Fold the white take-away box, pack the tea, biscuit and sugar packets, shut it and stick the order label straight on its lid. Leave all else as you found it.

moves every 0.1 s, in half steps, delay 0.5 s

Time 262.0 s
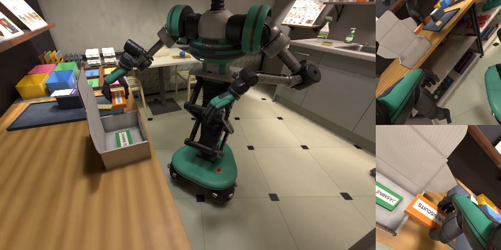C536 R424587424500600500407500463050t515514624i521579625m504580625r487580621l472577609e432571515 L533607417500600500600500507073t515497625i521410626m504410626r487409622l473408608e636570445

R530502428
hold
hold
hold
R498500500
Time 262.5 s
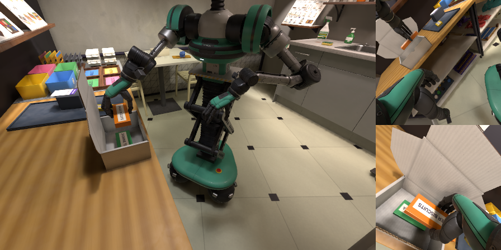C536 R437587392500600501408500461050t515514624i521579625m504580625r487580621l472577609e444566485 L533607417500600500600500507073t515497625i521410626m504410626r487409622l473408608e636570445

R500506498
R498534498
R494566499
R494580499
R496576501
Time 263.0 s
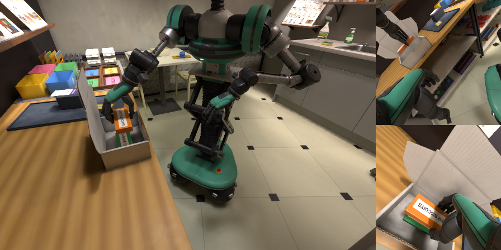C536 R439587386499600500408499461050t515514624i521579625m504580625r487580621l472577609e449563477 L533607417500600500600500507073t515497625i521410626m504410626r487409622l473408608e636570445

R498562500
R500548500
R500524500
R500508502
hold
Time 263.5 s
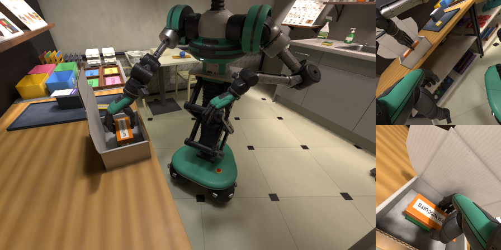C536 R438601385500600500408500461050t515514624i521579625m504580625r487580621l472577609e451566479 L533607417500600500600500507073t515497625i521410626m504410626r487409622l473408608e636570445

hold
Rt501509500i500495500m500498500r501499500
Rt500503500i500498500m500499500r500499500
Rt500499500i500501500m500501500r500501500l500501500
Ri500501500m500501500r500502500l500502500
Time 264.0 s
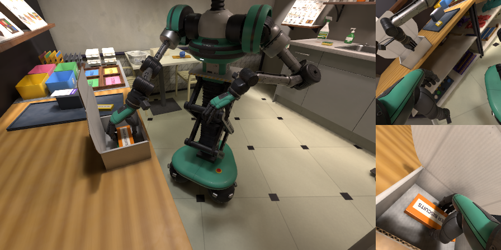C536 R438609385500600500408500461050t515514624i521579625m504580625r487580621l472577609e452570481 L533607417500600500600500507073t515497625i521410626m504410626r487409622l473408608e636570445

Rt500499500i500502500m500502500r500503500l500503500
Rt500498500i500502500m500503500r500503500l500503500
Rt500494500i500505500m500506500r500505500l500507500
Rt500494500i500506500r500506500l501507500
Rm500504500l501505500
hold
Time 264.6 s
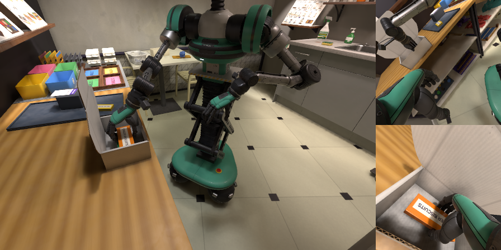C536 R438609385500600500408500461054t515512624i521581625m504581625r487581621l472579609e452570481 L533607417500600500600500507073t515497625i521410626m504410626r487409622l473408608e636570445

hold
Rl500501500
hold
Rl500502500
hold
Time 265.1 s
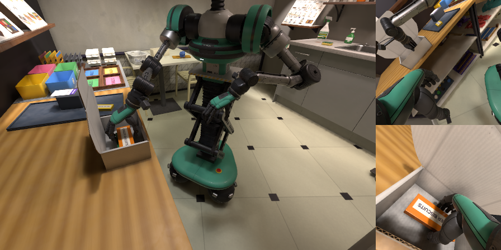C536 R438609385500600500408500461067t515506624i521587625m504588625r487588621l473588609e452570481 L533607417500600500600500507073t515497625i521410626m504410626r487409622l473408608e636570445

R500494500
R500466500e489488496
R502434502e482480494
R504414509500498500500
R503410522500494500500
R489434555502482498500
R476464589502470498500i500501500m500501500l499502499
R465488614502462498500
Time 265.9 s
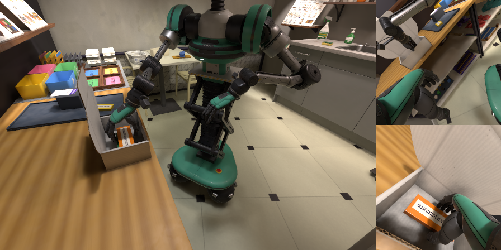C536 R438608385500600500408500461067t515505624i521587625m504588625r487588621l473589609e452569481 L533608417500600500600500507073t515497625i521410626m504410626r487409622l473408608e636570445

R463494622502458500500
R461498625502458500500e438494650
R461498625502458498500t500499500i500501500r500501500l499504499
R461496625502458498500
R463496622502460498500
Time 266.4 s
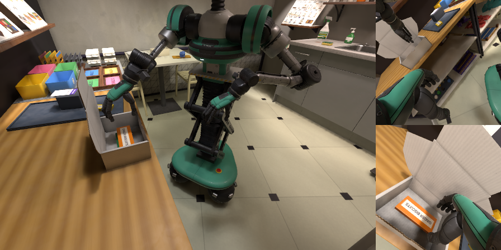C536 R437589396500600499414499450067t515505624i521588625m504588625r487588621l473588609e442568489 L534608416500600500600500507073t515497625i521410626m504410626r487409622l473408608e636570445

R466496601502466498500
R470498578500472498500
R469500566500476498500
R473498555502478500500m500501500r500501500l500501500e492384569
R477498538502482500500e500426541
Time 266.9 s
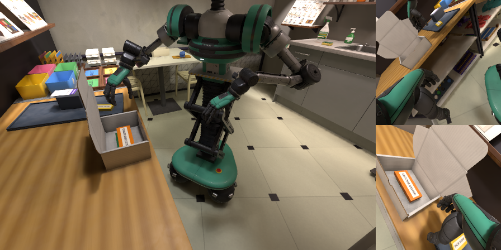C536 R427587428499600499438499421069t515505624i521589626m504589625r487589621l473590609e427565528 L533607417500600500600500507073t515497625i521410626m504410626r487409622l473408608e636569445

R481498525500484498500e513492530
R478500523500486498500e522540526
R475502528502486500500e525554521
R475500526502486500500
R454504522500478500500
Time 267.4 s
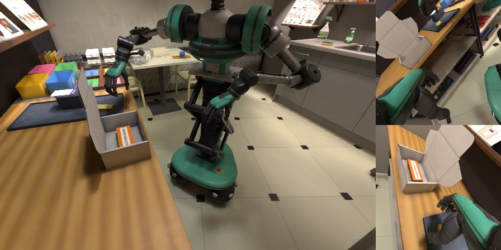C536 R419587449499600500460499408069t515505624i521589626m504589625r487589621l472591609e423539557 L533607417500600500600500507073t515497625i521410626m504410626r487409622l473408608e636570445

R423510514500466500500t500499500i500501500m500501500r500501500l500502499
R417510505500466500500
R434506496500476500500
R449506490500482500500
R449504490500484502500l499503499
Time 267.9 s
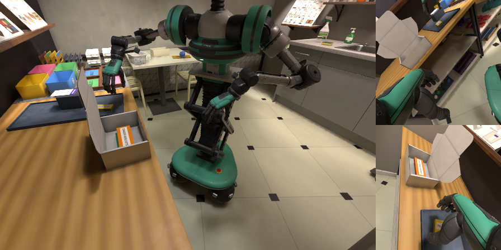C536 R414587456500600500474500404070t515504624i521589626m504589625r487590621l473591609e428545563 L533607417500600500600500507073t515497625i521410626m504410626r487409622l473408608e636570445

R449504492500486502500
R465504491500488500500
R487504495
hold
hold
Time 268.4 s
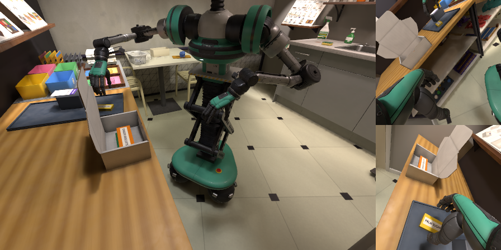C536 R396589457501600500498500400071t515504624i521590626m504590625r487591621l473589609e424538559 L533607417500600500600500507073t515497625i521410626m504410626r487409622l473408608e636570445

hold
hold
R497536495498504500500
R494572491498506500500
R496588493
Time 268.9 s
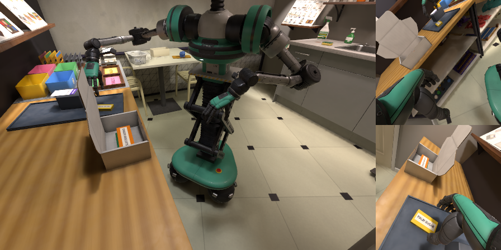C536 R389590455500600500506500400071t515504624i521590626m504590625r487591621l473591609e422542554 L533607417500600500600500507073t515497625i521410626m504410626r487409622l473408608e636570445

R499580496
R502568500
R502552502
R500528500
hold
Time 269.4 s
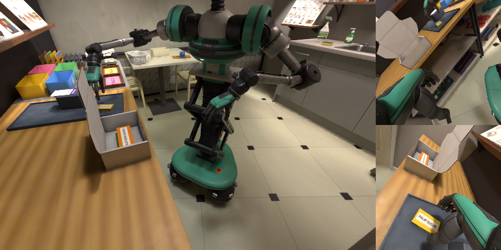C536 R388597454500600499504499400071t515504624i521590626m504590625r487591621l473591609e423546553 L533607417500600500600500507073t515497625i521410626m504410626r487409622l473408608e636570445

hold
hold
R500502500502500500500t500502500i500498500m500497501r500497500l500497501
Rt500508500i500492500m500492501r500491500l500492501
Rt500512500i500488500m500488500r500488500l500489500
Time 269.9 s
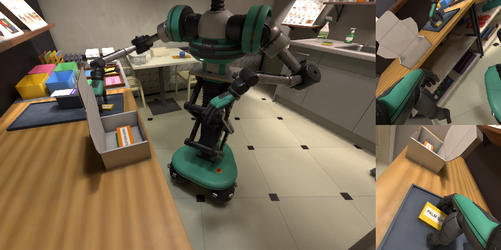C536 R388612454500600499503499400071t515504624i521590626m504590625r487591621l473591609e425554550 L533607417500600500600500507073t515497625i521410626m504410626r487409622l473408608e636570445

Rt500511500i500488500m500488500r500488500
Rt500510500i500495500m500488500r500495500l499496498
Rt500498500i500495500m500495500r500495500l499500499
Rm499500500r501500500l500498500
Ri500495500l500498500
Rt500506499i500498499m500498499r500499500
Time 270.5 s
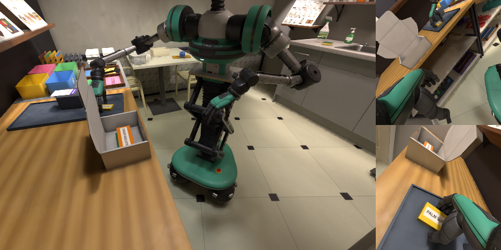C536 R388612453500600499503499400059t515511625i521582626m504586626r487583621l473582611e425554550 L533608417500600500600500507073t515497625i521410626m504410626r487409622l473408608e636570445

Rt500511499i499495499m500497499r500499500
Rt501513498i499493499m500496499l500498500
Rr500498500
Ri500492499m501495499l500497500
Rt500510499
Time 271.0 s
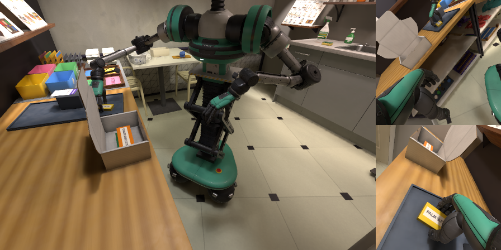C536 R388612453500600499503499400050t515513625i521578626m504578625r488577621l473576609e425554550 L533607417500600500600500507073t515497625i521410626m504410626r487409622l473408608e636570445

Rt499510499
hold
hold
Re506512499
Re515532495
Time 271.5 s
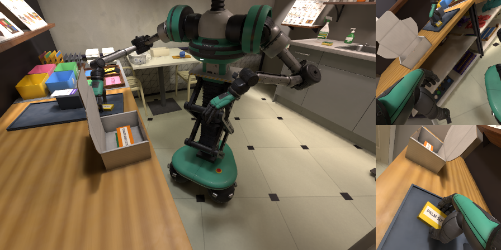C536 R388612453500600499503499400046t516517624i521578625m504577625r488576622l473574609e425554550 L533607417500600500600500507073t515497625i521410626m504410626r487409622l473408608e636570445

R502502502e523548491
Re528554486
Re529554482
Re528550480
hold
hold
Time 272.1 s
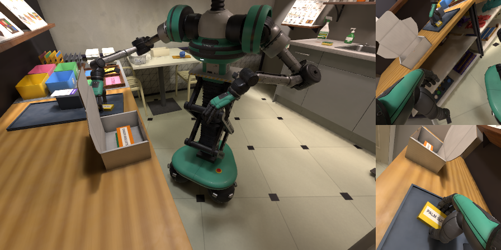C536 R388612453500600499503499400046t516516624i521577625m504577625r488576622l473573609e427557550 L533607417500600500600500507073t515497625i521410626m504410626r487409622l473408608e636570445

R500498502
R500476502
R500446500
R500416498
R502404500500502500500
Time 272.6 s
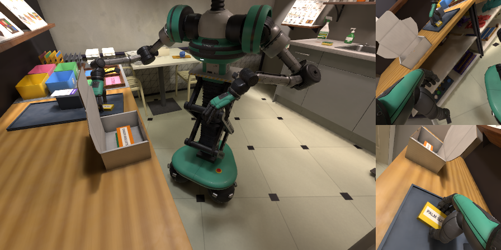C536 R388612454500600499503499400046t515516624i521577625m504576625r488576622l473573609e433569546 L533608417500600500600500507073t515497625i521410626m504410626r487409622l473408608e636570445

R516408499500506500500
R534422495500512500500e496486509
R567452490500526500500e510504518
R598478481500538500500
R604494461500542500500
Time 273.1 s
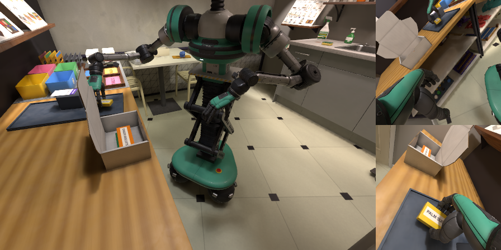C536 R388603454500600499503499400046t515516624i521576625m504576625r488576622l473573609e431566547 L533607417500600500600500507073t515497625i521410626m504410626r487409622l473408608e636570445

R591496440500544500500
R575500421500546498500
R564500407500546498500
R556500396500544500500t500512499i500495500m499496500r500498499
R552500389500544500500
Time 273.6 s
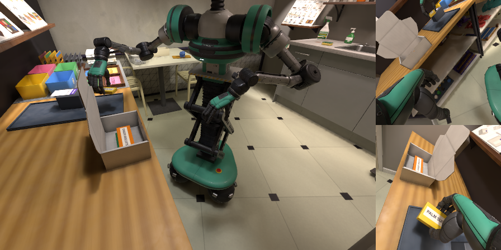C536 R401587452499600500485500401046t515516624i521576625m504576625r488576622l473573609e431564551 L533608417500600500600500507073t515497625i521410626m504410626r487409622l473408608e636570445

R549500385500544500500
R549500383498544502500
R549500383498544502500
R549500383500546502500
R547502384500544502500
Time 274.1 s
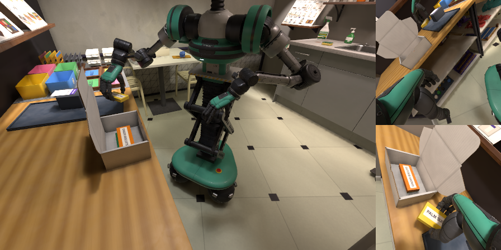C536 R421587431500600500447500415046t515516624i521576625m504576625r488576622l473573609e432571531 L533607417500600500600500507073t515497625i521410626m504410626r487409622l473408608e636570445

R545502392498542502500e557446386
R527502435498526502500e533456432
R508500478498510500500
hold
hold
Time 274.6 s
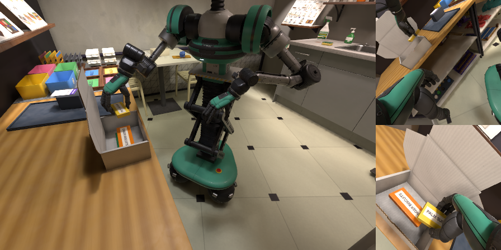C536 R433587400500600500418500443046t515516625i521577626m503576626r488576621l473573609e444572493 L533607417500600500600500507073t515497625i521410626m504410626r487409622l473408608e636570445

hold
hold
R500502498
hold
R500500500
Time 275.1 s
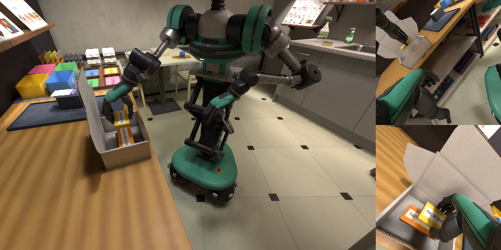C536 R439587385499600499408499461046t515516625i521577626m503576626r488576621l473573609e452565477 L533607417500600500600500507073t515497625i521410626m504410626r487409622l473408608e636570445

R500500500
hold
hold
R498528500
R496556501t499511498i500494499
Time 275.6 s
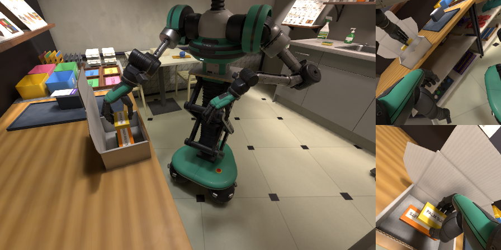C536 R439587385500600499408500460046t515516625i521577626m503576626r488576621l473573609e452565477 L533608417500600500600500507073t515497625i521410626m504410626r487409622l473408608e636570445

R496566501
R498558498
R498546498
R500534500
R500516500
hold
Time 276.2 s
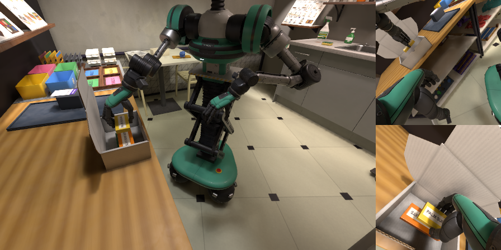C536 R438592385500600500408500461046t515516625i521577626m503576626r488576621l473573609e452567478 L533607417500600500600500507073t515497625i521410626m504410626r487409622l473408608e636570445

hold
hold
hold
hold
R498498502
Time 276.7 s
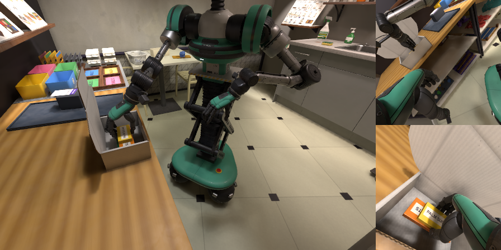C536 R438604385500600499408500461046t515515624i521576625m503576626r488576621l473573609e454570480 L533607417500600500600500507073t515497625i521410626m504410626r487409622l473408608e636570445

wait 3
Rt500506499i500497499m500498499r500499500
Rt500499500i500499500m500499500r500499500
Ri500501500m500501500r500501500l500501500
Rt500499500i500502500m500502500r500502500l500502500
Rt500499500i500503500m500503500r500503500l500503500
Rt500498500i500503500m500503500r500504500l500504500
Rt500494500i500507500m500508500r500508500l500510500
Rt500495500l500511500
Rm501504500
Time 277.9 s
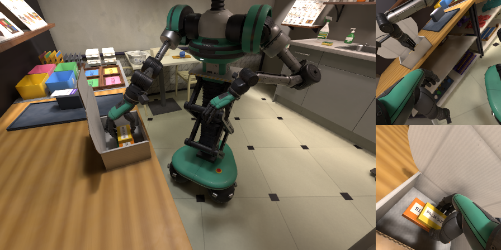C536 R438604385500600499408500461048t515513624i521577625m503576626r488576621l473573609e454570480 L533607417500600500600500507073t515497625i521410626m504410626r487409622l473408608e636570445

Rl500504500
Rt501500500
hold
hold
R502466502
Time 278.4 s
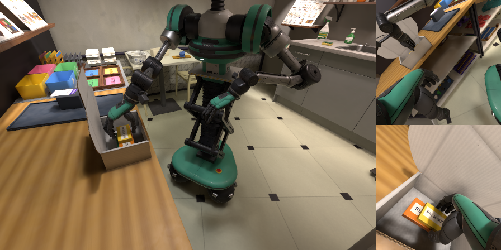C536 R438604385500600499408500461062t514508624i521585625m503585626r487585621l473586609e454570480 L533607417500600500600500507073t515497625i521410626m504410626r487409622l473408608e636570445

R505434505
R511422524495500497500e478494511
R517434552489500494500t500501500i500499500r500499500l500499500e469514537
R521458588479500490500m500499500e466544581
R524482613473500487500l500498500e470560617
R525494628470500486500t500505500i500497500m500498500l500499500e476562638
R526496621472500485500t500501500i500499500m500499500e484548638
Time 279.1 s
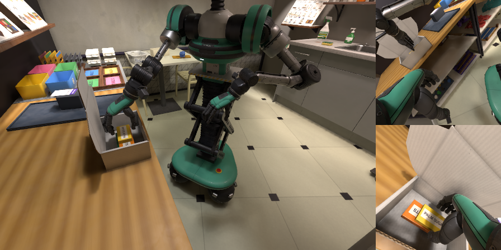C536 R438597385500600499408499460062t515508624i521585625m504585626r488586621l473588609e453569479 L533607417500600500600500507073t515497625i521410626m504410626r487409622l473408608e636570445

R517498578483500489500
R506500529
hold
hold
R500500500500500500500
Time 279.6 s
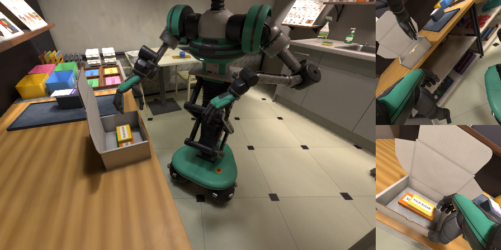C536 R444587407508597479408499460059t515510624i521584625m504584626r488585621l473586609e445579502 L533607417500600500600500507073t515497625i521410626m504410626r487409622l473408608e636570445

hold
B501502497
B505510488
R502500498 B511520475
B517531462
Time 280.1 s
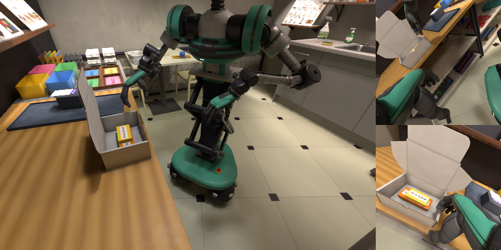C536 R447587417512595472408500460058t515510624i521583625m504584626r488585621l473586609e445582514 L533608417500600500600500507073t515497625i521410626m504410626r487409622l473408608e636570445

B522539450
B527547440
B531552433
B533556428
B534558426
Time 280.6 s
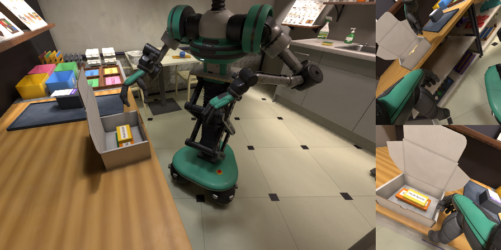C536 R445587418511595471407500464058t515510624i521583625m504584626r488585621l473586609e447582514 L532607414500600499600500504073t515497625i521410626m504410626r487409622l473408608e636570438

B534558426
B533555429
B530550435
B525544443
B520537454
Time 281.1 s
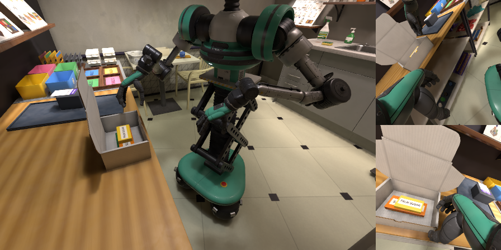C536 R441587414504595469401500485058t515510624i521583625m504584626r488585621l473586609e464583508 L525607391500600500598500482073t515497625i521410626m504410626r487409622l473408608e631570393

B515528466
B509517479
hold
hold
hold
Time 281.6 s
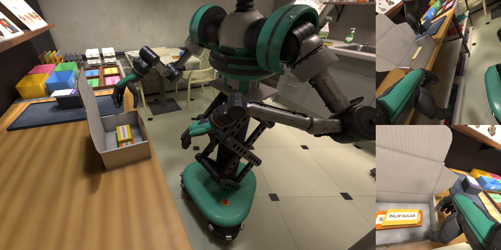C536 R435587411497595470400500510058t515510624i521583625m504584626r488585621l473586609e480583498 L511608369500600501591500458073t515497625i521410626m504410626r487409622l473408608e614570345

hold
hold
hold
hold
hold
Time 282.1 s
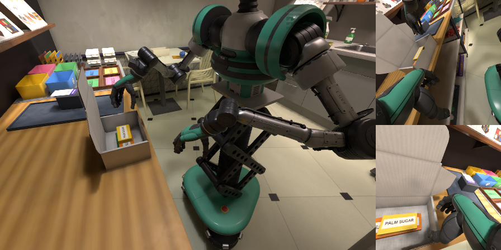C536 R434587411495595470401500516058t515510624i521583625m504584626r488585621l473586609e485583494 L506608364500600500588500452073t515497625i521410626m504410626r487409622l473408608e608570333

R518500529496480499500
R537500551489458498500t500501500r500499500
R549498565487448499500
R549498567487448497500
R549498565487448497500
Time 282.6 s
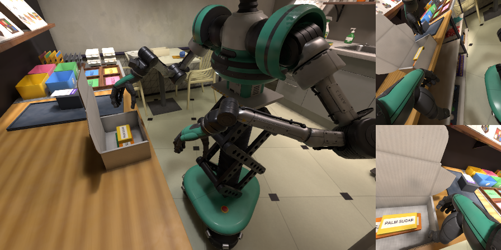C536 R434587411495595470401500516058t515510624i521583625m504584626r488585621l473586609e485583494 L506608364500600500588500452073t515497625i521410626m504410626r487409622l473408608e608570333

R545498558489450498500
R528496535494468499500
R511498512
hold
R500500500500500498500
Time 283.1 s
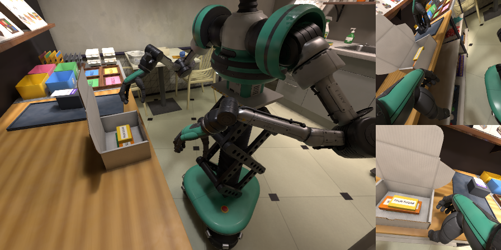C536 R442587421505593464401500488058t515511624i521583625m504584626r488584621l473586609e494579518 L506607364500600500588500452073t515497625i521410626m504410626r487409622l473408608e608570333

hold
hold
R500500500
Rt500497501i500503501m500501500
Rt500491501i500509501m500507500r500504501l500501500
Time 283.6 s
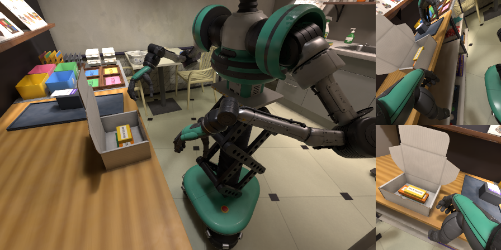C536 R450587431516591461408500461058t515511624i521583625m504584626r488584621l473586609e502571532 L507607364500600500588500452073t515497625i521410626m504410626r487409622l473408608e608570333

Rt500485500i500517500m500515500r500511501l499506498
Rt500483498i500517498m500517500r500514501l500511496
Rt500489499i499510499m500515500r500515500l500514495
Rt500492498m500509499r500510499l500510496
R500500500t500496499i500502500r500508499
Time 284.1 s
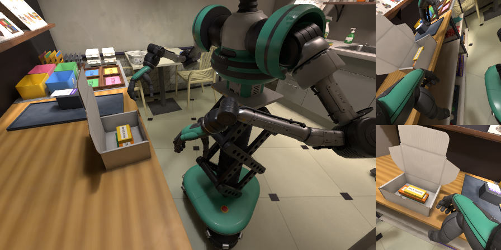C536 R450587431517591461408500461061t515509625i521586626m504584626r488584621l473586609e502571532 L506607364500600500588500452073t515497625i521410626m504410626r487409622l473408608e608570333

Ri500502499l499504498
hold
Rl500502499
hold
hold
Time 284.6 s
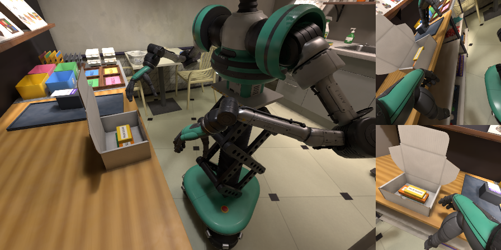C536 R450587431517591461408500461096t515490623i521604625m504606625r487603622l472601604e502571532 L506607364500600500588500452073t515497625i521410626m504410626r487409622l473408608e608570333

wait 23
R485486497487492507500t500503501i500502500m500497501r500497500l500498501 L479482507512476499500t500498500i500502500m500501500r500501500l500501500
R472472492474484514500t500505501i501500500m500496500 L458466515524454499500t500494500i500503500r500503500l500503501
R463464489469482517500t500507502i500501500m500499500r500495500l500497502 L449456521529444500500t500499500i500501500m500502500r500501500l500501500
R463464489467482517500t500513502i500496501m500498500r500494500l500496502 L449458521529442500500t500496500i500504500m500505500r500504500l500503501
R463464489467482517500t500503500i500495500m500496500r500496500l500499501 L451458519529442500500t500493500i500504500m500503499
R465466489467482517500t500502499i500498500m500495500r500495500l500499501 L451460519528444498500t500499500i500501500r500501500l500504500
